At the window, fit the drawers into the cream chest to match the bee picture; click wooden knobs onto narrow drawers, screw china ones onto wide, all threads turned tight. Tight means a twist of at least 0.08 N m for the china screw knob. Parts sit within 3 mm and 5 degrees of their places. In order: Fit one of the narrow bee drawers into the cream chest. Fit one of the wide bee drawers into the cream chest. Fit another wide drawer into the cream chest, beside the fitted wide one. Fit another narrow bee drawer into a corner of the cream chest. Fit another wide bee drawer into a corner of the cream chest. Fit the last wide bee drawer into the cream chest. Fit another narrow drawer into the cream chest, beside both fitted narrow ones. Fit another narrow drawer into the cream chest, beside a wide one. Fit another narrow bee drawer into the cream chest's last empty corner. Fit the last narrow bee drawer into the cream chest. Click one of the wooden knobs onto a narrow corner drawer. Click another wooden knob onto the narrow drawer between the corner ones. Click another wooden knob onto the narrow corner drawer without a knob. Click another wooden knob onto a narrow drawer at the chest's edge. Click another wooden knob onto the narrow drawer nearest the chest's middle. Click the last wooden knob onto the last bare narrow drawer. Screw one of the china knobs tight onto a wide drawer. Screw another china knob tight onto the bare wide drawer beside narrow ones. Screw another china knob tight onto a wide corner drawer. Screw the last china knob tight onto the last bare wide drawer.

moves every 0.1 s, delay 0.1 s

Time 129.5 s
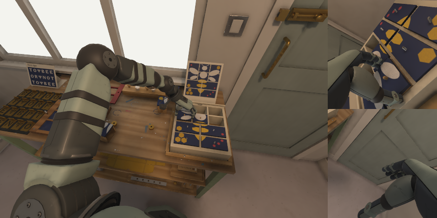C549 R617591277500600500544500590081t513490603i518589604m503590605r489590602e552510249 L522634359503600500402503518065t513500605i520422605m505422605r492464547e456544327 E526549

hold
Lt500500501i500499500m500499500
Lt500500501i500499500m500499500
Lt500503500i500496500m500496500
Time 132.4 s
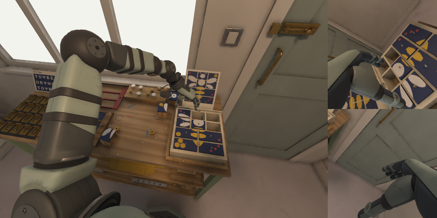C549 R617589277500600500544500590081t513490603i518589604m503590605r489590602e552511248 L523618359500600500402500518079t512506604i520415605m506415605r492466555e454537322 E526549

R499478499e501479501 L499478499e501480501
R499481499e502480502 L499481498e502482502
R499488499e504484504 L499487498e502487503
hold
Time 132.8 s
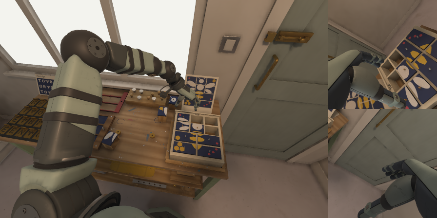C549 R617590277500600500544500590081t513490603i518589604m503590605r489590602e552511248 L522618359500600500402500518079t512506604i520415605m506415605r492466555e454537322 E526549

R500499499
hold
hold
hold
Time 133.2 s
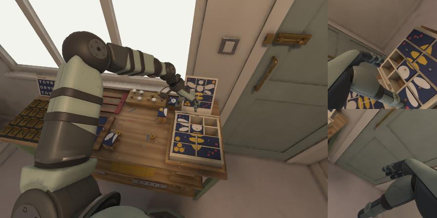C549 R617591277500600500544500590081t513490603i518589604m503590605r489590602e552510249 L522619359500600500402500518079t512507604i520415605m506415605r492466555e454536322 E526549

L485503496t500497500i500504500m500503500
L469509494500501500500t500495500i500505500m500505500
L456513492500502500500i500505500m500505500
L450514491500502500500t500496500i500505500m500505500
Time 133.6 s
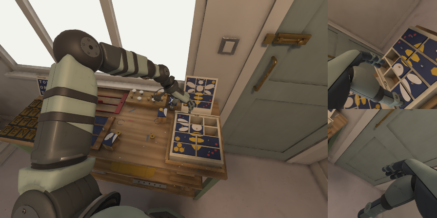C549 R617591277500600500544500590081t513490603i518589604m503590605r489590602e552510249 L512623357500600500402500519070t513502605i520420605m506419605r492466555e447535322 E526549

L448515490500503500500t500499500i500501500m500501500
L448515490500503500500t500490501i500505501m500505500
L448515490500503500500t500499500i500501500m500501500
L448516490500503501500t500498500i500501500m500502500
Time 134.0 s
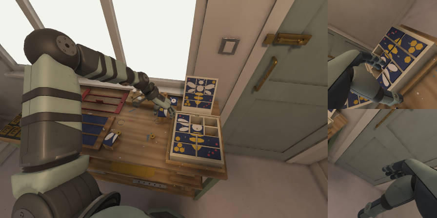C549 R617591277500600500544500590081t513490603i518589604m503590605r489590602e553510249 L494629354501600500403501522061t513497605i520424606m506423605r492466555e439535321 E526549

L448516490500504501500t500489500i500506500m500506500r500500499
L449515490500504500500t500501500i500499500m500501500r500500501
L449515490500503500500i500499500m500499500
L448516490500503501500t500506499r500500501
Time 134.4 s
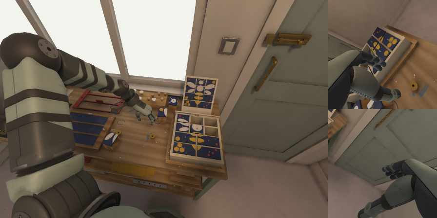C549 R617591277500600500544500590081t513490603i518589604m503590605r489590602e553510249 L472635351501600500404501527055t512493605i520425606m506426605r492466555e428536319 E526549

L449515489500504501500
L449515490500504501500
L449515490500503500500e479512496
L449515490500503500500e479513496
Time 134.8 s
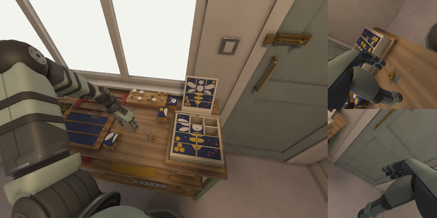C549 R617591277500600500544500590081t513490603i518589604m503590605r489590602e553510249 L451642348500600500405500532061t513498604i520424606m506423605r492466556e420538317 E526549

L450515489
L453515490500502501500
L462514492
L474512495500501501500
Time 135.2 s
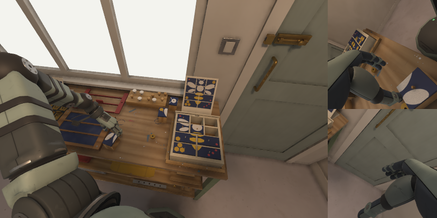C549 R617591277500600500544500590081t513490603i518589604m503590605r489590602e553510249 L431649344500600500406500535061t513498604i520424606m506423605r492466556e412544315 E526549

L487507496
hold
hold
hold
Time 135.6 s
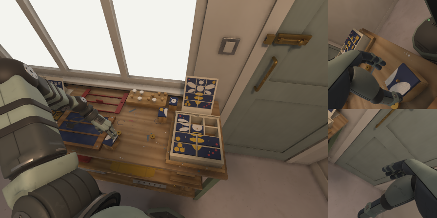C549 R617591277500600500544500590081t513490603i518589604m503590605r489590602e553510249 L426652343500600500406500535061t513498604i520424606m506423605r492466556e410547315 E526549

hold
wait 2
L501498499
hold
hold
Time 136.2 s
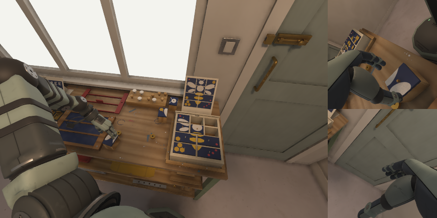C549 R617591277500600500544500590081t513490603i518589604m503590605r489590602e553510249 L426652344500600500406500535061t513498604i520424606m506423605r492466556e410547315 E526549

hold
L501507499
L501515499500501499500
L501520499
L501520498
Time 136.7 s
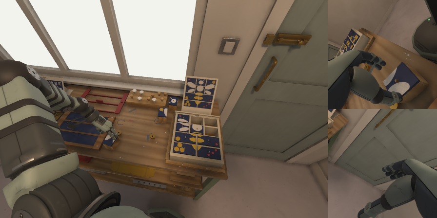C549 R617591277500600500544500590081t513490603i518589604m503590605r489590602e553510249 L426656344500600500407500536061t513498604i520424606m506423605r492466556e410551317 E526549

L501517498
R501500498 L501512498
hold
L500501498
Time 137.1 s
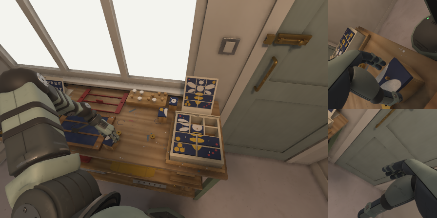C549 R617591277500600500544500590081t513490603i518589604m503590605r489590602e553510249 L426662344501600500407501536061t513498604i520424606m506423605r492466556e410555318 E526549

L500499499
hold
Lt500497500m500502500
Lt500494500i500503500m500505500
Lt500494500
Lt500495500i500503500m500505500
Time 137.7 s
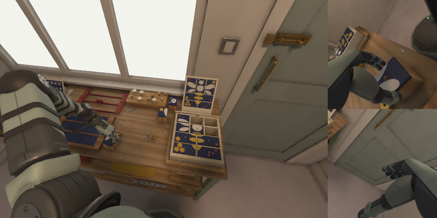C549 R617591277500600500544500590081t513490603i518589604m503590605r489590602e553510249 L426663344501600500407501536055t513494604i520425606m506426605r492466556e409556318 E526549

Lt500496500i500503500m500504500
Lt500500501i500503500m499500500
Li500503500
Lt500493500i500501500m500503500
Lt501476496i500508499m500511498r500500498
Lt503463490i499516498m500518496
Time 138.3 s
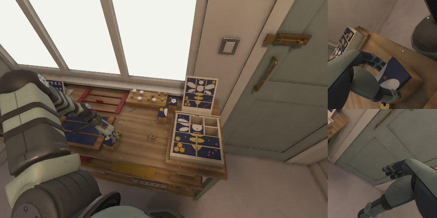C549 R617591277500600500544500590081t513490603i518589604m503590605r489590602e553510249 L426663344501600500407501536051t513492605i520428606m505429605r492466556e409556318 E526549

L501497498t503461488i499519498m500520495r500500497
L501484499t503466490
L501469499t502472493i499515498m500516496r500500498
L501455499t501479496i499511499m499513498r500500498
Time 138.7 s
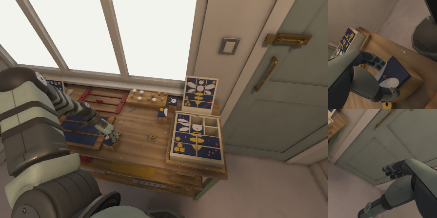C549 R617591277500600500544500590081t513490603i518589604m503590605r489590602e553510249 L427659344501600500407501536048t513489605i520429606m506429605r492466552e410554318 E526549

L503447499500499500500t501485498i499508500m499510499r500500498
L513450500500495500500t501489499i499505500m499508499r500500498e503464481
L525461501500491500500t500491499i500504500m500506499r500500498e503471482
L539479502500488500500t500493499i500503500m500505499r500499498e504482490
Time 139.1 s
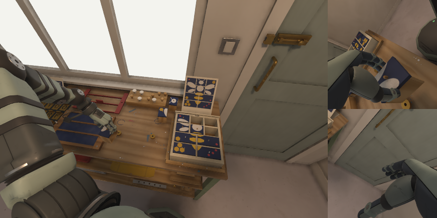C549 R617591277500600500544500590081t513490603i518589604m503590605r489590602e553510249 L430639344501600501405500532049t513491605i520429606m505429606r492466550e411538311 E526549

L549492503500486500500t500489499i500505500m500507499
L553499503500484500500t501483498i500508499m500509498
L553500503501482499500t501478497i499510499m500511498r500499499
L552500502501481499500m500512498
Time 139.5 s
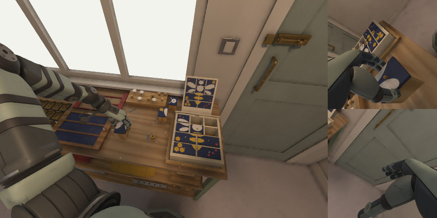C549 R617591277500600500544500590081t513490603i518589604m503590605r489590602e553510249 L452636346500600501400500508049t513491604i520429605m505430605r492465548e414533309 E526549

L551499501501481499500t501479497i499509500m500511498
L551499502501480500500t501481497i500508499m500510498r500499499
L550499503502479500500t501482498i500508500
L550500502502479500500t500483498i500507500m500509499
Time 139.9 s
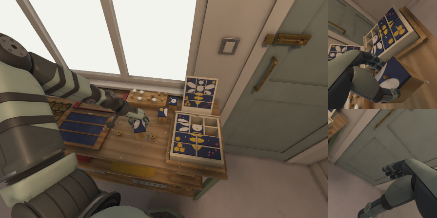C549 R617591277500600500544500590081t513490603i518589604m503590605r489590602e553510249 L471636347500600501401500483049t513491605i520429605m505430605r492464547e419532312 E526549

L550499502502478499500
L550499502502478499500t500484498
L549499503502478500500t501484498
L549499502501478500500
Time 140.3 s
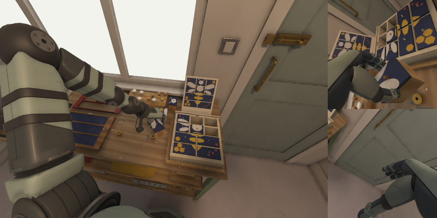C549 R617591277500600500544500590081t513490603i518589604m503590605r489590602e553510249 L491636348500600503412501453049t513491605i520429606m505429606r492464547e431531316 E526549

L550498503501478500500
L551499503502478500500
L551499503502479500500t501483498
L550499502501479499500
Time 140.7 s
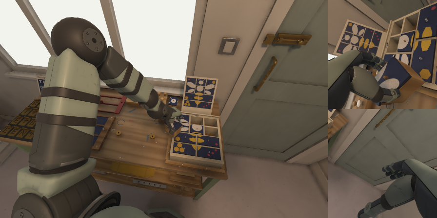C549 R617591277500600500544500590081t513490603i518589604m503590605r489590602e552510249 L514637350497600504433502426049t513491605i520429606m505429606r492464547e463529316 E526549

L550499502501479499500
L551499502501480500500
L552499503501481500500
L552499503502482500500
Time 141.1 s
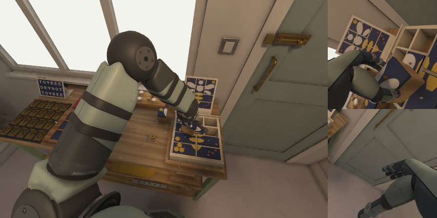C549 R617591277500600500544500590081t513490603i518589604m503590605r489590602e552510249 L535637351496600504456502410049t513491605i520429606m505429606r492464547e486535310 E526549

L552499503502483500500e543533487
L552499503501485500500e536542493
L548501503501487500500e534547491
L536507502501491500500e529544489
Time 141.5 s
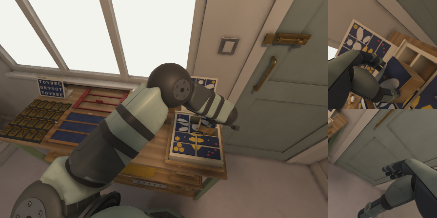C549 R617591277500600500544500590081t513490603i518589604m503590605r489590602e552510249 L554637352495600504475503403049t513491605i520429606m505429606r492464547e498545307 E526549

L523511501501495500500e520537491
L510508500
hold
hold
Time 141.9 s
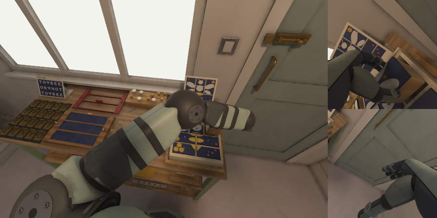C549 R616591277500600500544500590081t513490603i518589604m503590605r489590602e551510249 L563641352494600504482503402049t513491605i520429606m505429606r492464547e507559303 E526549

hold
hold
hold
L498499500
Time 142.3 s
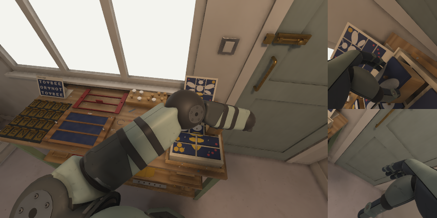C549 R616591277500600500544500590081t513490603i518589604m503590605r489590602e552510249 L563640352494600505482503402049t513491605i520429606m505429606r492464547e507559303 E526549

L497499500t502483498m499510498
hold
hold
hold
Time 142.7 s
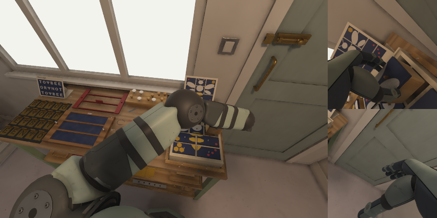C549 R616591277500600500544500590081t513490603i518589604m503590605r489590602e552510249 L562640353494600505482504402049t514491605i520429606m505430605r492464547e507559303 E526549

hold
L498500499
L497502498501501501500
L496504497503502502500e500506501
L498504497e502509501
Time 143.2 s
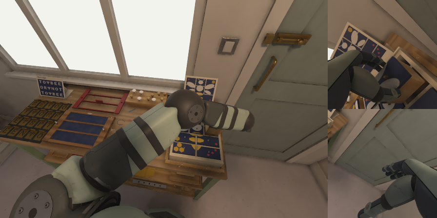C549 R616591277500600500544500590081t513490603i518589604m503590605r489590602e552510249 L562641352493600507480505402049t514491605i520429606m505430605r492464547e507560303 E526549

L499504498502500501500t500482497i499508499m500509498e502510500
L499504498501500501500e502510500
L499505498e500510501
L500503499t500483498i500507500
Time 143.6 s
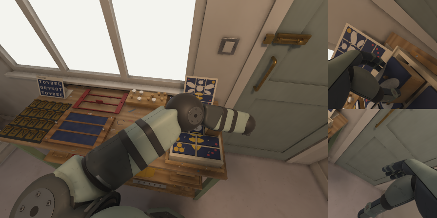C549 R616591277500600500544500590081t513490603i518589604m503590605r489590602e552510249 L562643352491599508480506402049t514491604i520429605m505430605r492464547e507562303 E526549

L501501498t500484498m500508498
L501500498t499485499i500506500m500508499
L500501498t499486499e498507502
L498501499499500498500e496506507
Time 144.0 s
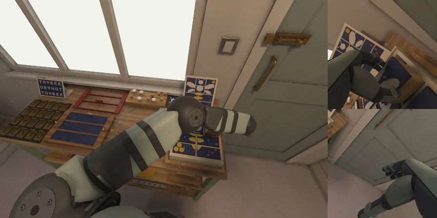C549 R616591277500600500544500590081t513490603i518589604m503590605r489590602e552510249 L563644351491599508480506402049t513491605i520429605m505429605r492464547e508564303 E526549

L496502501497500497500t501483498i499507500e493505511
L495502502496500496500t501481497i499508499m500510498e492501511
L494503502497500496500
L495504501497500496500
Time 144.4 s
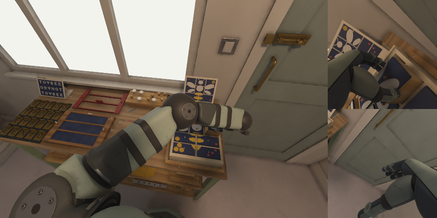C549 R616591277500600500544500590081t513490603i518589604m503590605r489590602e552510249 L562646352496600504480503402049t513491605i519429605m505429605r492464547e504565308 E526549

L496504501497500497500t501482497i500508500
L496504501498500498500t501483498i500507500m500509498
L496505500499500498500t501484498
L497505500t500485499
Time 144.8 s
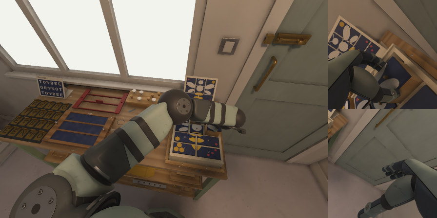C549 R617591277500600500544500590081t513490603i518589604m503590605r489590602e552510249 L561648352500600501480501402049t513491604i520429605m505429605r492464547e502565310 E526549

L498505500m500508499
L498504500t500485498i500506500
L498504499t501483498i499507500m500509499
L498504499t501482497i499508500m500510498
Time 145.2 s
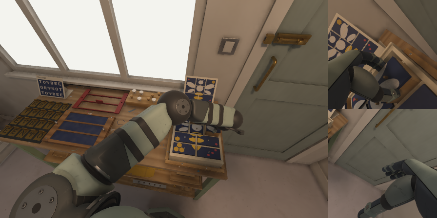C549 R617591277500600500544500590081t513490603i518589604m503590605r489590602e552510249 L561650353500600501480501402049t513491605i520429605m505429605r492464547e502567311 E526549

L498505499t501482497
L498505500t501481497i500509499m500511498
L498505500
L499504499
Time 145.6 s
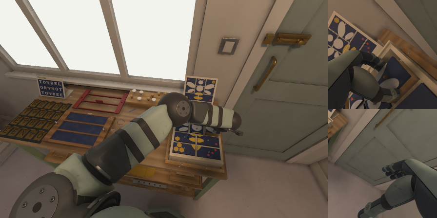C549 R616591277500600500544500590081t513490603i518589604m503590605r489590602e552510249 L561653353500600501480501402049t513491604i520429605m505429605r492464547e502568311 E526549

L499504499t501483498i499508500m500510498
L499505499
L498505499t501485498i499507500m500509498
L498504499
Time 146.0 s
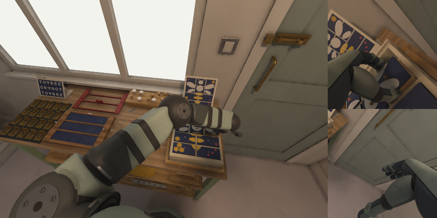C549 R616591277500600500544500590081t513490603i518589604m503590605r489590602e552510249 L561655353500600501480501402049t513491605i520429606m505429605r492464547e502570310 E526549

L498504500t500484498
L498505499t500483498
L499505499
L499503499
